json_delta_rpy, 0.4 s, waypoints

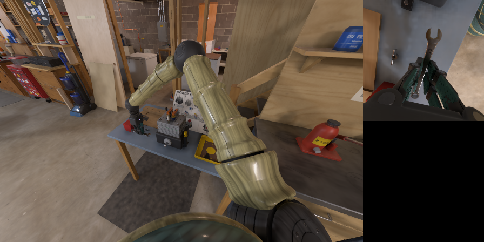R 852 -137 64, 0 0 -100, -59 80 0, 13. Base. Head -32 38. Camera 123 -46 682, 67 -42 -62, -53 -85 0

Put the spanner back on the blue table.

{"arm": {"position": {"x": 0.3, "y": -1.3, "z": -38.1}, "rotation": {"roll": 0.0, "pitch": -0.1, "yaw": -0.1}, "grip": 0.00}, "head": {"pan": 0.1, "tilt": -0.1}}
